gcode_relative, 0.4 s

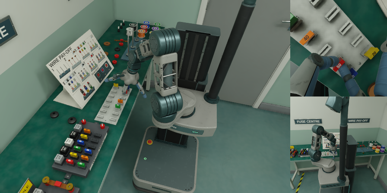R -8 -340 44, 0 -26 -96, -100 0 0, 6, tips 0 -13 158, 124 0 138, 0 12 158, -124 0 138. Base. Camera 839 -46 869, -70 -14 -70, -24 97 5

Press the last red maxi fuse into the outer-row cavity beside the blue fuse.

G91 G1 X40.5 Y-3.2 Z58.6 A0.0 B0.0 C0.0 S0.0
M100 (thumb) 0.0 22.5 -16.6
M100 (index) -9.1 0.0 7.4
M100 (middle) 0.0 -32.0 -27.7
M100 (ring) 8.9 0.0 6.9
